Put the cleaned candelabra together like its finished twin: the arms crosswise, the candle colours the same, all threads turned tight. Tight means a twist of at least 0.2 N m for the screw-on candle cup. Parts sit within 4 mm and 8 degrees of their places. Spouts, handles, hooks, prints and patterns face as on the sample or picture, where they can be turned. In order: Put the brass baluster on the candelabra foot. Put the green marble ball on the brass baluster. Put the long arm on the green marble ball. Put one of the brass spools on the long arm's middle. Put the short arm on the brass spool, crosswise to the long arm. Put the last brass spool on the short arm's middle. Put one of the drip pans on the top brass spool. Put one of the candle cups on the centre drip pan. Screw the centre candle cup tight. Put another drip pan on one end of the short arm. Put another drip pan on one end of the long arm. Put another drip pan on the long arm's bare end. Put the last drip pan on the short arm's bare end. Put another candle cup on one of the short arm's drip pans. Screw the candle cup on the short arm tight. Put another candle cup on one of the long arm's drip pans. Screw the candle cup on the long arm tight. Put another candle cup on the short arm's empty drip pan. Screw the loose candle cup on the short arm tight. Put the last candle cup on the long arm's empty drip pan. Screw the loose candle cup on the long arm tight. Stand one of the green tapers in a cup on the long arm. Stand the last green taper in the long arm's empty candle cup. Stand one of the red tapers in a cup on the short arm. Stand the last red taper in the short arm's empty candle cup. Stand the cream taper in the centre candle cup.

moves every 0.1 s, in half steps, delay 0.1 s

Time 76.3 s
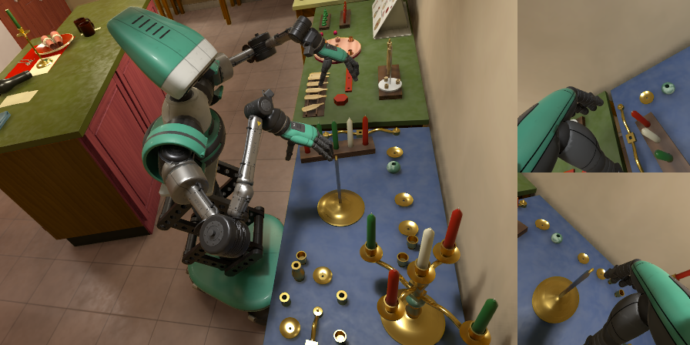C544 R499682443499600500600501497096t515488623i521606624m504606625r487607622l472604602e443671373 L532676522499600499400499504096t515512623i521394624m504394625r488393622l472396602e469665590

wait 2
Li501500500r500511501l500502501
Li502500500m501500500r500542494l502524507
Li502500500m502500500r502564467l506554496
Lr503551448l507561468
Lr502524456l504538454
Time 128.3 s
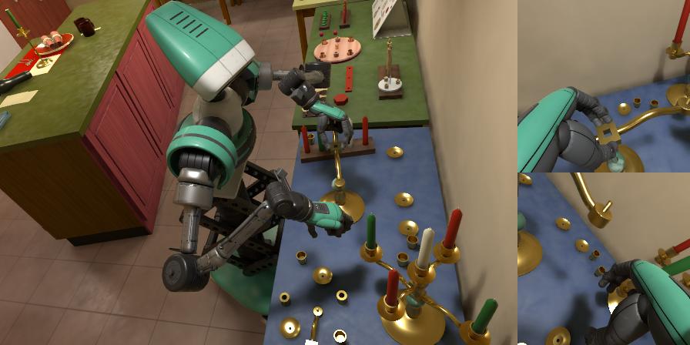C544 R505705390499600501599501515059t515509624i524584625m506584625r490540566l479540559e410697367 L518681447496589455400499508025t516473624i524433626m506433625r490457556l478459551e517679543

L498512502498502498500
L497526507495502497500
L497532507495502497500
L499526504
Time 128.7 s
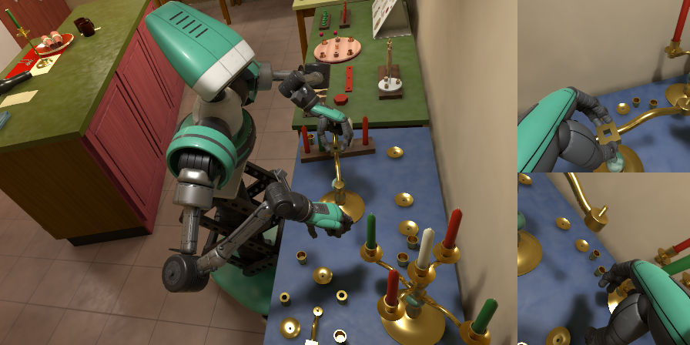C544 R504705390499600501599501515059t515509624i524584625m506584625r490540566l479540559e410697367 L518684448496589454400500509025t516473624i524433626m506433625r490457556l478459551e516682545

L500536500
L498552500
L498572500e484530523
L498584502e481532528
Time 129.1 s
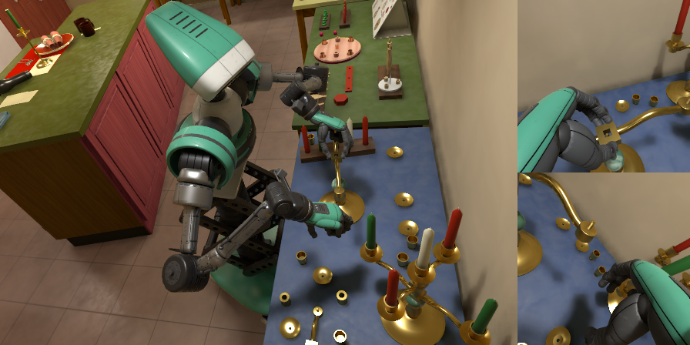C544 R504705390499600501599501515059t515509624i524584625m506584625r490540566l479540559e410697367 L518692448497588453400501510025t516473624i524433626m506433625r490457556l478459551e514686549

L500588502e480534526
L500582502t502477493i499513496e480534522
L500562500e484526515
L500542500e488516510
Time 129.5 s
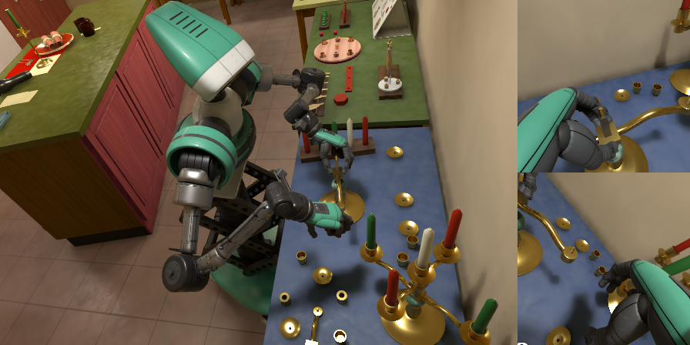C544 R504705390499600501599501515059t515509624i524584625m506584625r490540566l479540559e410697367 L518710448496588453400501510025t516473624i524433626m506433625r490457556l478459551e510693554

L498520502e495506505
L500506502
hold
hold
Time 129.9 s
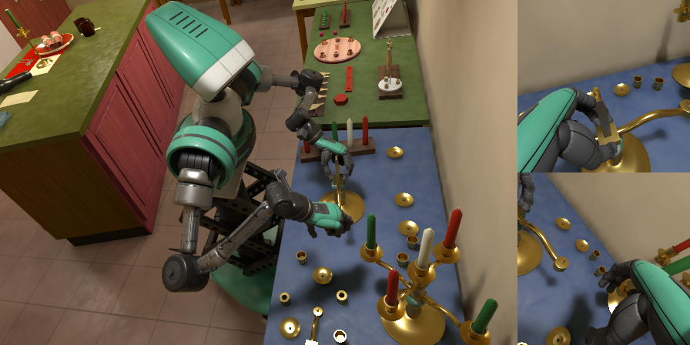C544 R504705390499600501599501515059t515509624i524584625m506584625r490540566l479540559e410697367 L518716448497588453400502510025t515473624i524433626m506433625r490457556l478459551e509695556

R504496469506500501500t500503500i499496500m500497500 L500500500t503482495i498509497m500507497
R509498437514500501500t500505500i499494500m500495500 L500498498t501494499i499503499m500502499
R513518412523500502500t500505500m500495500 Lt500501500i500499500m500499500
R514544408527500503500t500504500i500496500m500495500 L500494498t500501500m500499500
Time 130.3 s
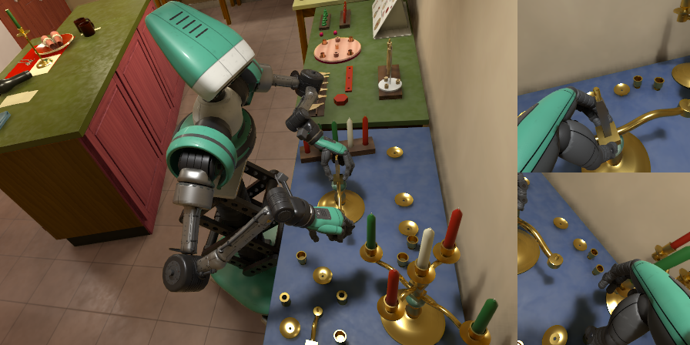C544 R505705385499600506599501515054t515511624i524580625m506581625r490540566l479540559e410698367 L518716448497588453400501510026t515474624i524433626m506432625r490457556l478459551e509695555

R510572419527500505500t500501500i500500501m500499500 L500480500t500502500i500498500m500498500
R507588436527500503500t500508499i500496500m500496499r500500499l500500499 L501464506502500500500t500502500i500498500m500498500
R504602455527500503500t499500500i501500500m500499500r500499500l500499500 L513452528510502500500t500505500i500493500m500495500r500501501l500501501
R504604465525502504500t500507499i500496499m500496499r500500499l500500499 L526448554516504499500t500506500i500493500m500494500r500503503l501502503
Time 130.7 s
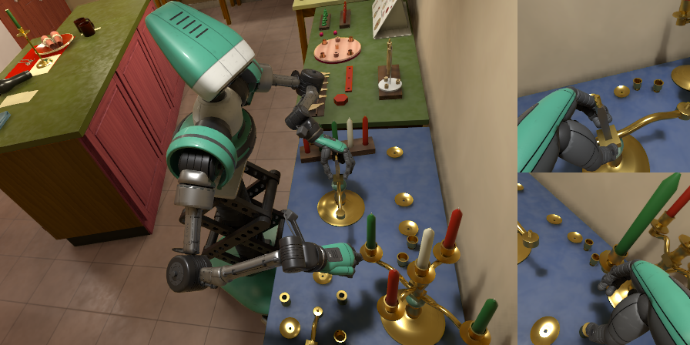C544 R507718370496597525599500515047t515516624i523577626m506577625r490540566l479540559e410702370 L518712448497588453400501509031t515476625i524431626m506430625r490457556l478459551e510694555

R504600477523502504500t500499500i500501500m500501500r500500501l500500501 L541456578522504498500r500500505l501502505
R503588485521500502500t500499500 L547468593524504500500r500501504e494454566
R501554494513500502500m500502501 L550476599524506500500r500500506e485454574
R500520498 L551482601524506500500l500500502e477460573
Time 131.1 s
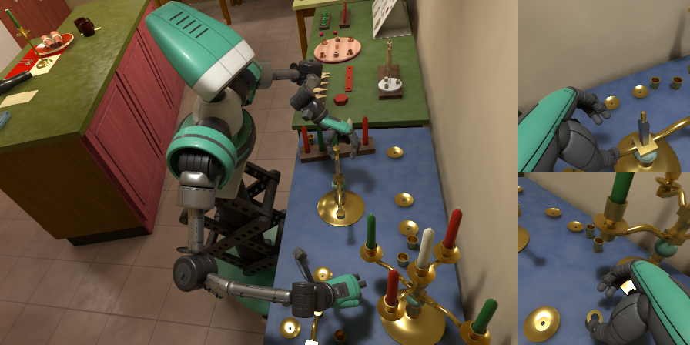C544 R507738365494591541599500515043t515518624i524576625m506576625r490540566l479539559e412708374 L526704462497594465401501512043t515482625i524424626m506424625r490459560l479461555e510686563

L549488601526506497500r500500504e472466568
Rr500500499 L551490601526504497500l500500502e469468563
L550494599526504497500l500500502e468470559
R500500500 L550500597524504498500
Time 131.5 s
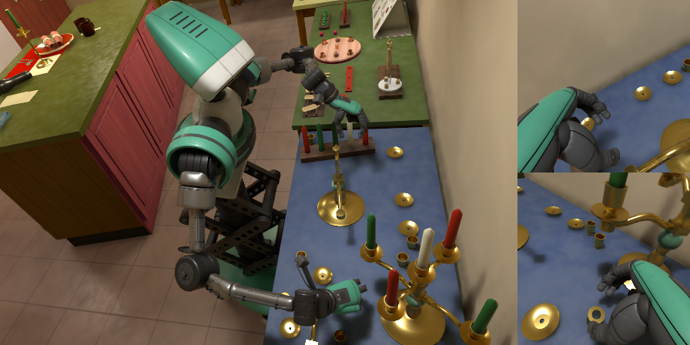C544 R507740365494590543599500515045t515517624i524576625m506577625r490540567l478539560e413709374 L536701483497598482401500517043t515482625i524424626m506424625r490459565l479461557e505679578

L544512587522504498500
L538520572520504496500
L520518543
L507508517506502499500
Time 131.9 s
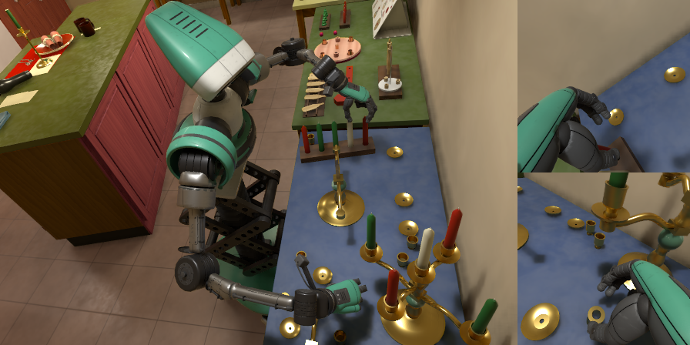C544 R507740365494590543599500515045t515517624i524576625m506577625r490540566l478539560e413709374 L546703501499600497402499520043t515482625i524424626m506424625r490459566l478461559e499675587

hold
hold
hold
hold
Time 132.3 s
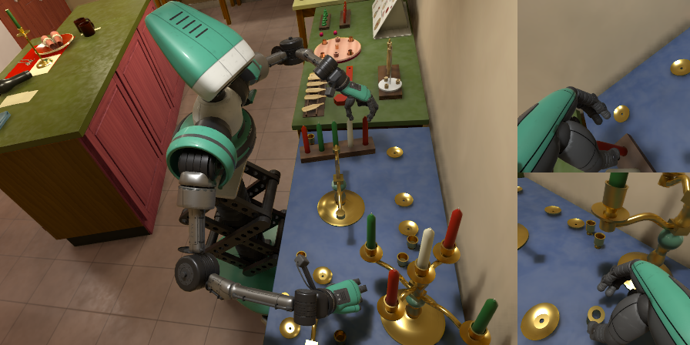C544 R507740365494590543599500515045t515517624i524576625m506577625r490540566l478539560e413709374 L547705503499600500402499520043t515482625i524424626m506424625r490459566l478461559e498675588

R498522500t500505500i500495500m500495500
R496544501
R496556501t500505500m500495500
R498546500t500504500i500496500m500495500
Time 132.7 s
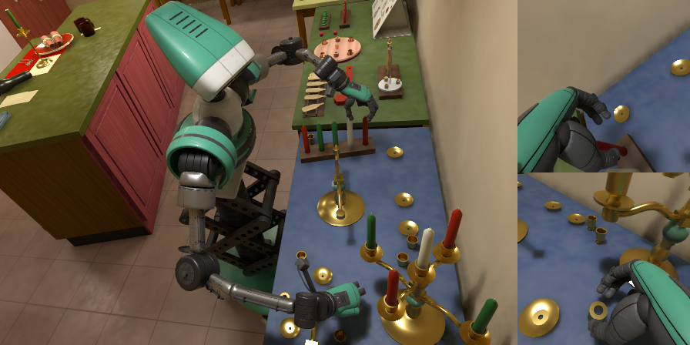C544 R507746365493590543599500515037t515521624i524572625m506573625r490540566l478539560e412710375 L547705503499600500402499520043t515482625i524424626m506424625r490459566l478461559e498675588

R500528500t500503500i500496500m500495500
Rt500503500i500496500m500495500
Rt500504500i500496500m500495500
Rt500504500i500496500m500495500
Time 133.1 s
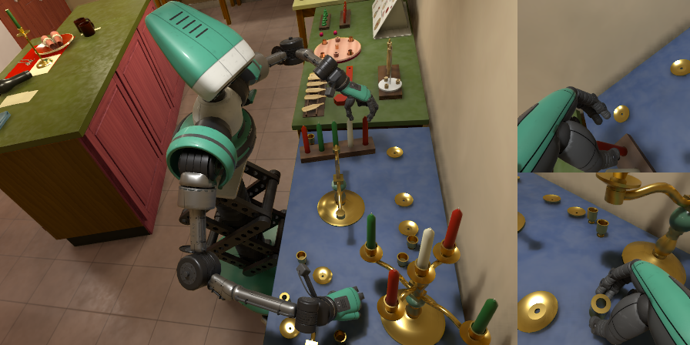C544 R507751365494590543599500515028t515524624i524568625m506567625r490540566l478539560e413711377 L547705503499600500402499520043t515482625i524424626m506424625r490459566l478461559e498675588

Rt500504500i500496500m500495500
Rt500499500i500495500m500500499
Ri500498500
Rt501508498i500498499m500496498l500500499
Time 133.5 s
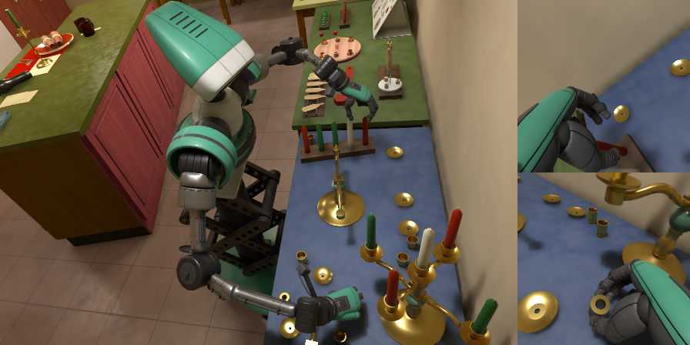C544 R507751365494590543599500515024t515525625i524564626m506565625r490540566l478539560e413711377 L547705503499600500402499520043t515482625i524424626m506424625r490459566l478461559e498675588

Rt501515496i499496498m500492498r500500497l501500497
Rt501512498i499497499m500494499
Rt501512498i499496499r500500497
R498490502i499495499m500493498r500500497l501500498
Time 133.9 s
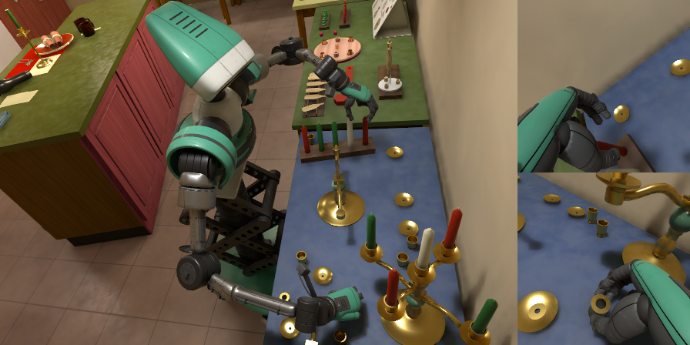C544 R507751365494590543599500515022t515527624i524564625m506564625r490540563l479539557e413711377 L547705503499600500402499520043t515482625i524424626m506424625r490459566l478461559e498675588

R499472504t501512497i499494498l501500498
R493450518r500500497l500500498
R486432537t501513496m499493497r500500497l500500498
R477424561t501514496m499492497l500500498
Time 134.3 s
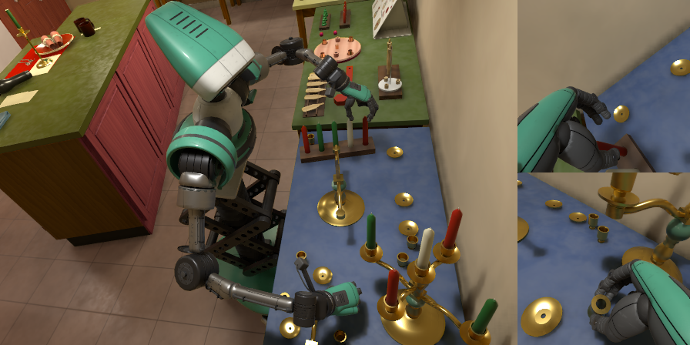C544 R506744367494590543599500515021t515527624i524564625m507563626r490540560l479539555e411711376 L547705503499600500402499520043t515482625i524424626m506424625r490459566l478461559e498675588

R469422577t501516495i499493498m499491496r500501497l500501498
R467426585t501517495i499492498m500491496l500501498
R465428590
R468432591r500501499l500501499
